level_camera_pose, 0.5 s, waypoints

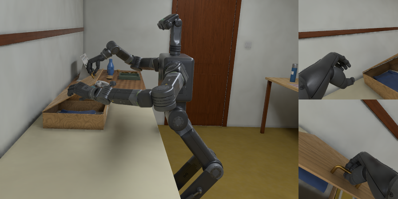R -366 334 1997, -16 99 -1, -99 -16 -7, 2, tips 15 37 124, 22 53 126, 3 54 125, -13 56 121, -28 52 109. L -352 370 1515, -50 60 62, 73 68 -7, 34, tips 15 -22 125, 21 -71 125, 4 -71 125, -13 -72 122, -27 -74 109. Base. Camera 1447, 1 24 97, 100 -5 0
R409584749484599499401484493002t500500500i500500500m500500500r500500500l500500500 L412593629450560562573568493034t500500500i500500500m500500500r500500500l500500500 B500500500

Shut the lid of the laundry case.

R413590749478598498403478494000t503522491i498489496m500496498r500497499l501497499 L412593629450560562573568494034t500501499m500499500
